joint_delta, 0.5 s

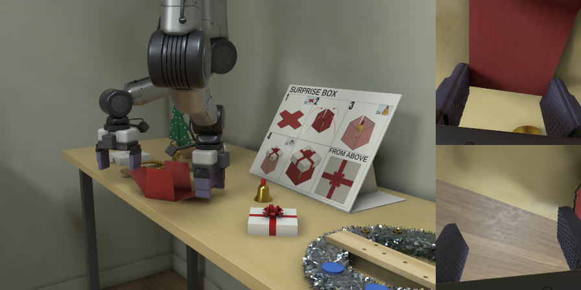R joints -7 10 -33 85 5 -74 -36, 281 -121 64, 0 0 -100, -93 37 0, 93. L joints 3 10 -96 79 2 -68 75, 26 -21 33, -1 -1 -100, -35 -93 1, 74. Torso joints 731. Base. Camera -49 1082 368, 5 -98 -20, -100 -5 -1

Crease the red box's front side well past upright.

R432494469540448513543501 L501499499499498498499496 B500500500
